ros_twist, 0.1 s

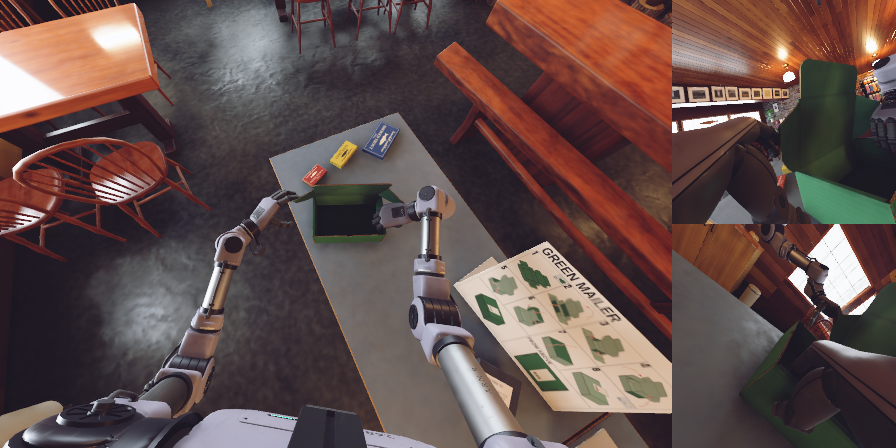R 529 -117 848, 10 20 -98, -24 96 17, 3, tips 15 36 124, 21 54 125, 5 54 124, -11 54 122, -30 55 110. L 514 196 924, 44 -58 -69, -77 16 -62, 81, tips 15 1 124, 25 -96 125, 5 -94 125, -15 -94 122, -37 -90 109. Base. Head 8 68. Camera 216 8 1613, 36 5 -93, 14 -99 0

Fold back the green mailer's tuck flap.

right_twist: {linear: {x: -0.004, y: 0.002, z: -0.022}, angular: {x: 0.00, y: 0.00, z: 0.00}}
right_gripper: {position: 0.000}
right_thumb: {thumb_x: 0.000, thumb_y: 0.000, thumb_z: 0.000}
right_index: {index_x: 0.000, index_y: 0.000, index_z: 0.000}
right_middle: {middle_x: 0.000, middle_y: 0.000, middle_z: 0.000}
right_ring: {ring_x: 0.000, ring_y: 0.000, ring_z: 0.000}
right_little: {little_x: 0.000, little_y: 0.000, little_z: 0.000}
left_twist: {linear: {x: -0.022, y: -0.096, z: -0.024}, angular: {x: 0.14, y: -0.53, z: 0.30}}
left_gripper: {position: 0.080}
left_thumb: {thumb_x: 0.000, thumb_y: 0.000, thumb_z: 0.000}
left_index: {index_x: 0.000, index_y: 0.000, index_z: 0.000}
left_middle: {middle_x: 0.000, middle_y: 0.000, middle_z: 0.000}
left_ring: {ring_x: 0.000, ring_y: 0.000, ring_z: 0.000}
left_little: {little_x: 0.000, little_y: 0.000, little_z: 0.000}
cmd_vel: {linear: {x: 0.000, y: 0.000}, angular: {z: 0.00}}
head: {pan: 0.00, tilt: 0.00}
